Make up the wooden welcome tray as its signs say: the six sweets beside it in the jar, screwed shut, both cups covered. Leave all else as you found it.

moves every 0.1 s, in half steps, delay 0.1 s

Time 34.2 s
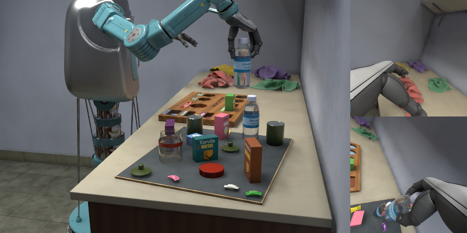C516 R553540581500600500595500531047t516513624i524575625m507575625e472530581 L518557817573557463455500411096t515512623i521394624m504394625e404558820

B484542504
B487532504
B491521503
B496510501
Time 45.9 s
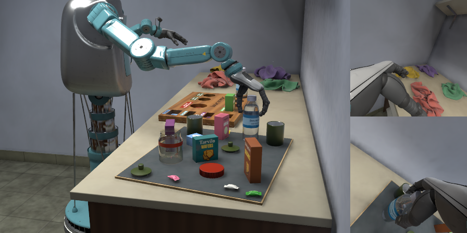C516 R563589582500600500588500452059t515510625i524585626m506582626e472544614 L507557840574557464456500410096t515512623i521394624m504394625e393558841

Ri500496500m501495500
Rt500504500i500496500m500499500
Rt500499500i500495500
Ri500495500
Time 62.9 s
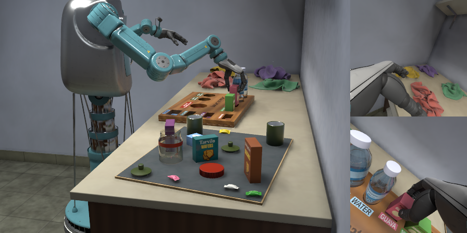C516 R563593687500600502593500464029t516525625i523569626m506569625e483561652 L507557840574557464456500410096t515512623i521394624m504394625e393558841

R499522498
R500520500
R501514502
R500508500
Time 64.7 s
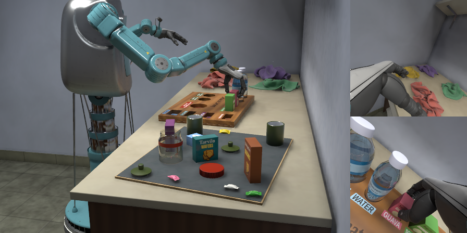C516 R563599687500600502593500464033t516522625i523570626m506570625e481563653 L507557840574557464456500410096t515512623i521394624m504394625e393558841

Rt500494500i500506500m500505500
Rt500495500
Rt499497500
Rm501501500
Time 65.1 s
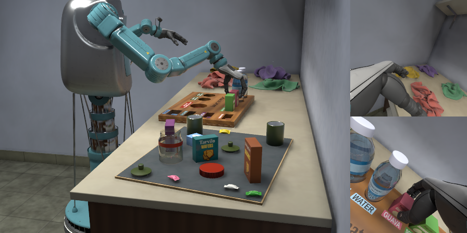C516 R563599687500600502593500464043t516518625i524576626m506575625e481563653 L507557840574557464456500410096t515512623i521394624m504394625e393558841

hold
hold
R500492500i500499500
R500476500
R498462496
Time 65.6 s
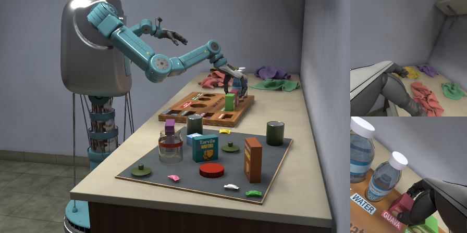C516 R563598687500600502593500464044t515517625i524576626m507576625e481563653 L507557840574557464456500410096t515512623i521394624m504394625e393558841

R496452495502502499500
R488454479t500496500i500505500m500505500e505488476
R476468456500502500500t500490500i500511500m500511500e491494456
R464484433498502501500t500487500i500514500m500514500
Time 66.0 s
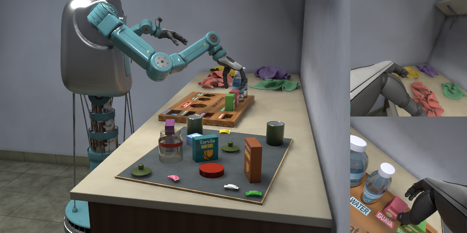C516 R561588684501600503593500463049t515515625i524579626m507579625e482561650 L507557840574557464456500410096t515512623i521394624m504394625e393558841

R456496417
R452502407500504500500
R449504406
R449504406498504501500
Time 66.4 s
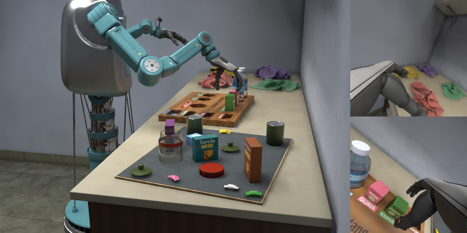C516 R552588667501600502592500461072t515504625i524591626m507591625e474563636 L507557840574557464456500410096t515512623i521394624m504394625e393558841

R449504406499504503500
R449506406499504503500
R449506406498504501500e432478427
R449506406498506501500e431470430
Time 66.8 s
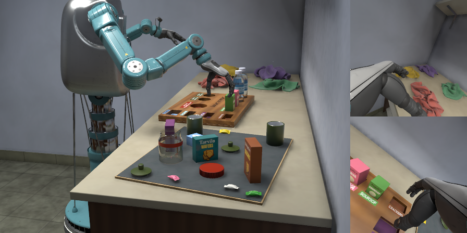C516 R541589647501600501591500459073t515503625i524591626m507591625e461562620 L507557840574557464456500410096t515512623i521394624m504394625e393558841

R450506408e429462433
R449506406500504500500
R449506406498504501500
R449506406498504501500
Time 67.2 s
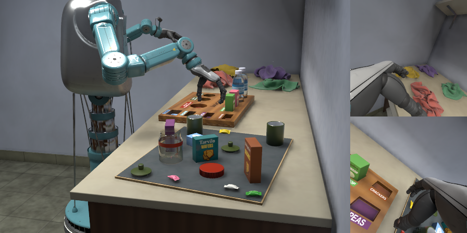C516 R530590627501600501590500456073t515503625i524591626m507591625e445554606 L507557840574557464456500410096t515512623i521394624m504394625e393558841

R451504406498504501500
R453504409500504500500e431460474
R454506417501504502500
R460506430
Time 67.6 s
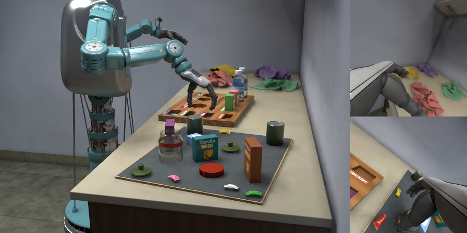C516 R520591608501600501588500453073t515503625i524591626m507591625e430543597 L507557840574557464456500410096t515512623i521394624m504394625e393558841

R472502447498502501500
R483502468
hold
hold
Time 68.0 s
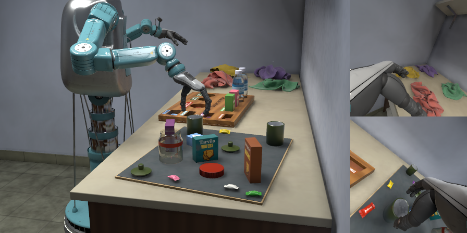C516 R515591598500600500588500453073t515503625i524591626m507591625e421544597 L507557840574557464456500410096t515512623i521394624m504394625e393558841

R500500500
hold
R499506498
R499518498
R499530498
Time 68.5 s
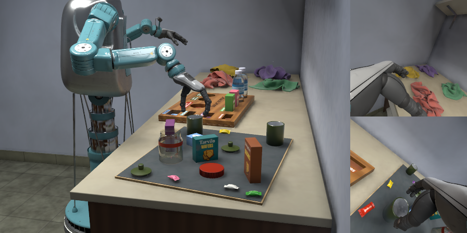C516 R515592598500600500588500452073t515503625i524591626m507591625e421544597 L507557840574557464456500410096t515512623i521394624m504394625e393558841

R500538500
R500536500
R500526500
R500516500
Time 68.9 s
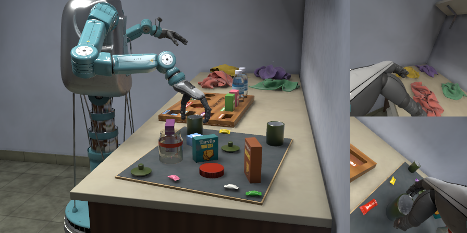C516 R515599598500600500588500452073t515503625i524591626m507591625e421546598 L507557840574557464456500410096t515512623i521394624m504394625e393558841

hold
hold
hold
Rt500503500i500498500m500495500
hold
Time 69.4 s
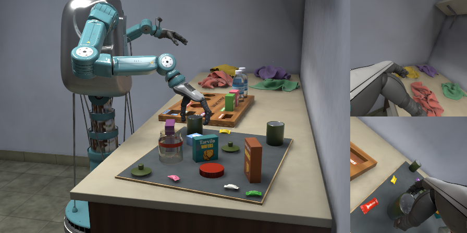C516 R515601598500600500588500452073t515503625i524591626m507591625e421547599 L507557840574557464456500410096t515512623i521394624m504394625e393558841

Rt500503500i500498500m500495500
Rt500503500i500497500m500495500
Rt500503500m500495500
Rt500503500i500498500m500495500
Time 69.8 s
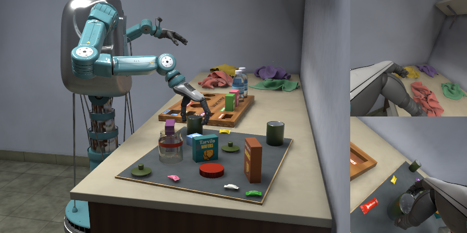C516 R515601598500600500588500452064t515507625i523588626m507584625e421547599 L507557840574557464456500410096t515512623i521394624m504394625e393558841

Rt500503500i500497500m500495500
Rt500503500m500495500
Rt500504500i500497500m500501500
Ri500497500m500502500
Rt500499500i500497500
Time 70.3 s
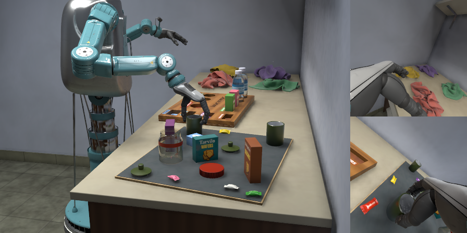C516 R515601598500600500588500452056t515511625i523584626m507580626e421547599 L507557840574557464456500410096t515512623i521394624m504394625e393558841

Ri500497500
Ri500496500
Ri500495500
Ri500499500
Rt500505499i500499499m500497499
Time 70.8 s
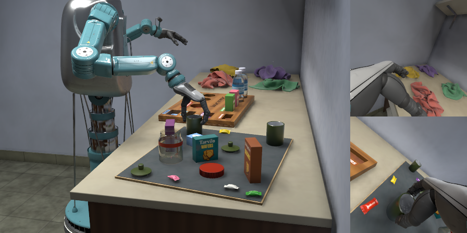C516 R515601598500600500588500452056t515509625i524579626m507581626e421547599 L507557840574557464456500410096t515512623i521394624m504394625e393558841

Rt501510499i500497499m500495499
Rt501514499i500494499m500493499
R500492500t501511499
R500480500t500513499i499491499m499493499
R500468500m499492499
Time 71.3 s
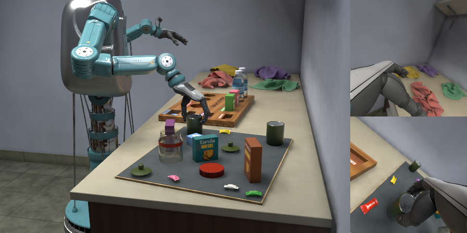C516 R515600598500600500588500452051t515512624i524579625m507578625e421547599 L507557840574557464456500410096t515512623i521394624m504394625e393558841

R500462500
R500468500t501514499
hold
hold
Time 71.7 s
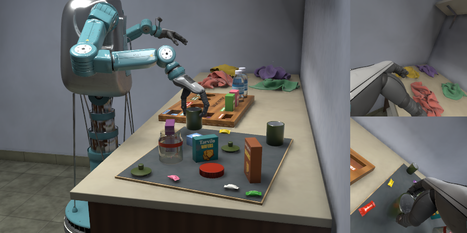C516 R515593598500600500588500452051t515512624i524578625m506577625e421545598 L507557840574557464456500410096t515512623i521394624m504394625e393558841

hold
R503498516500498500500e507492497
R507498536500494500500
R512498560500488500500
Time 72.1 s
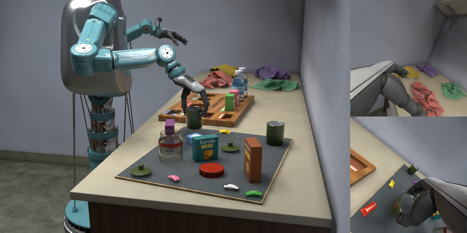C516 R515593600500600500588500453051t515512625i524578625m506577625e421544597 L507556840574557464456500410096t515512623i521394624m504394625e393558841

R515498583500484500500
R517496597500480500500
R518496604500476500500
R518496604500474500500
